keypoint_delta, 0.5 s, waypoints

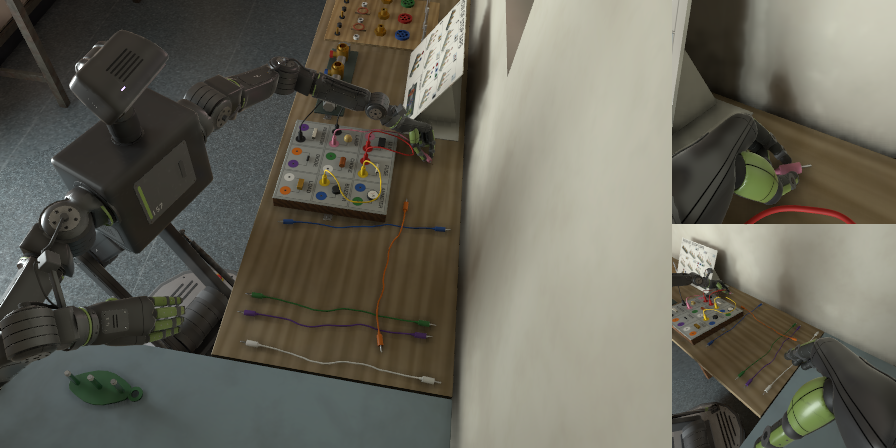R -321 868 437, -6 87 49, 99 -1 14, 96, tips 15 -12 123, 21 106 124, 4 106 125, -13 107 122, -28 104 102. L 312 1217 1147, 34 73 -59, -87 1 -49, 2, tips 16 -33 124, 16 -58 126, 7 -44 66, -10 -41 59, -21 -40 53. Base. Camera 1247, 2 81 59, 100 -2 0

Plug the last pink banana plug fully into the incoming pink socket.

R499499501501502499501502497t500500500 L503488500498504503490504497t501492498i501508497m500500500r500498500l500500500 B500500500
